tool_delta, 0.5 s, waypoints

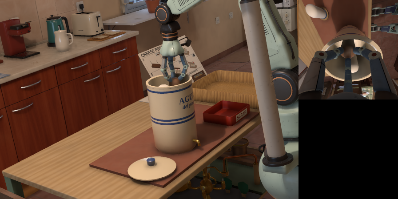R 34 520 1759, -1 100 0, 16 0 -99, 28, tips 0 -22 147, 19 12 147, -19 11 147. Base. Camera 814, -4 32 95, 99 13 0

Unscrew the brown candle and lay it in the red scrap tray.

R499500504500501488497t500498500i499496498m503500498 B500500500
